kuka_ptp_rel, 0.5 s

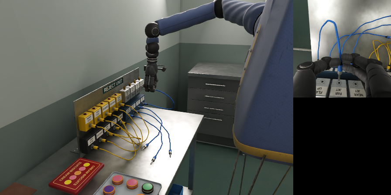R joints 109 64 -122 108 -73 2 40, 685 -498 209, 3 0 -100, -3 100 0, 2, tips 0 -15 159, 15 6 160, -15 11 160. Torso joints 860. Base. Camera 149 821 689, 37 -86 -35, -92 -39 -2

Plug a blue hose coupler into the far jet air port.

PTP_REL {A1 -4.62, A2 -4.10, A3 0.58, A4 -6.88, A5 3.39, A6 0.10, A7 -1.97}
GRIP(0.0)
